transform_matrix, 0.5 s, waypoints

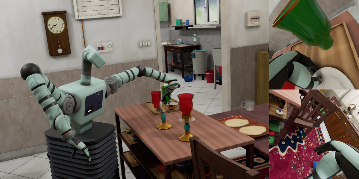R 352 -436 84, -9 1 -100, 100 1 -9, 81, tips 13 -10 103, 18 89 104, 3 90 105. L 337 711 20, 15 -3 -99, 97 -20 16, 10, tips 13 -29 103, 18 -50 103, 4 -54 104. Base. Camera 1194 -1358 683, -48 85 -23, 88 47 -9
right matrix: -0.006 0.996 -0.093 0.352 1.000 0.007 0.015 -0.436 0.015 -0.093 -0.996 0.084; gripper: 0.081; thumb: 0.013 -0.010 0.103; index: 0.018 0.089 0.104; middle: 0.003 0.090 0.105
left matrix: 0.202 0.967 0.152 0.337 0.979 -0.199 -0.031 0.711 0.000 0.156 -0.988 0.020; gripper: 0.010; thumb: 0.013 -0.029 0.103; index: 0.018 -0.050 0.103; middle: 0.004 -0.054 0.104
base: 0.000 0.000 0.000

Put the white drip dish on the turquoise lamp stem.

right matrix: -0.006 0.996 -0.093 0.353 1.000 0.007 0.014 -0.436 0.015 -0.093 -0.996 0.084
left matrix: 0.202 0.967 0.153 0.338 0.979 -0.200 -0.033 0.710 -0.002 0.157 -0.988 0.018; gripper: 0.011; thumb: 0.013 -0.028 0.104; index: 0.018 -0.052 0.105; middle: 0.004 -0.052 0.105
